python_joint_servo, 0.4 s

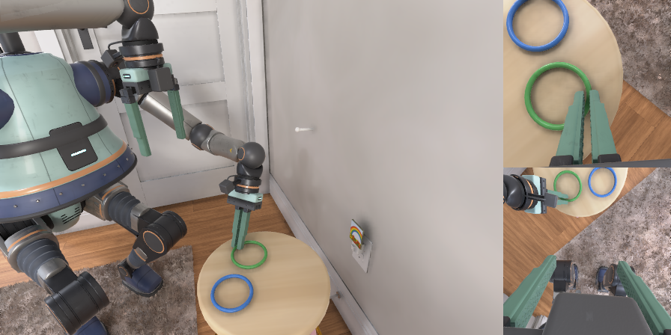R joints 119 2 -99 78 -60 89 -107, 409 43 779, 0 0 -100, 0 -100 0, 80. L joints 38 24 -36 78 -118 87 -62, 493 127 477, 1 -44 -90, -100 0 -1, 6. Torso joints 31. Camera 816 -277 960, -48 74 -46, 85 51 -7
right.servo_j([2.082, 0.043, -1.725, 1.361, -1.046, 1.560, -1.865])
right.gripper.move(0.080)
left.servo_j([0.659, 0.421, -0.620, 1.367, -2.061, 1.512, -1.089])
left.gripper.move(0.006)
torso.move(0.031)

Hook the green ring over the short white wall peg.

right.servo_j([2.082, 0.043, -1.725, 1.361, -1.046, 1.561, -1.866])
left.servo_j([0.556, 0.574, -0.516, 1.673, -2.099, 1.501, -0.981])
left.gripper.move(0.000)
